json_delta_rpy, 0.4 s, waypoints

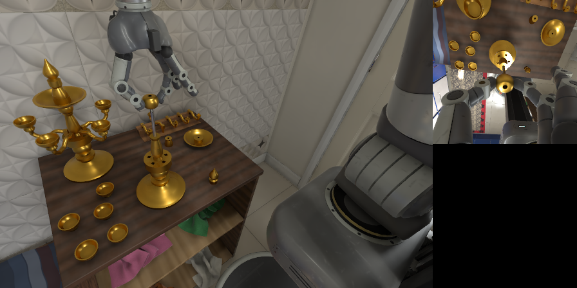R 492 242 333, 1 -4 -100, 11 -99 4, 29, tips 0 -28 175, 30 95 177, 0 25 178, -30 103 173. Base. Camera 57 399 571, 59 -50 -63, -59 -80 8

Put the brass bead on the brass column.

{"arm": {"position": {"x": 0.0, "y": -0.3, "z": -39.0}, "grip": 0.09, "thumb": {"thumb_x": 0.0, "thumb_y": 21.6, "thumb_z": -8.1}, "index": {"index_x": 0.0, "index_y": 0.6, "index_z": -0.7}, "middle": {"middle_x": 0.0, "middle_y": -33.8, "middle_z": -14.9}, "ring": {"ring_x": 0.0, "ring_y": 5.2, "ring_z": -3.5}}, "base": {"forward": 0.1, "left": 0.0, "turn_left": 0.0}}
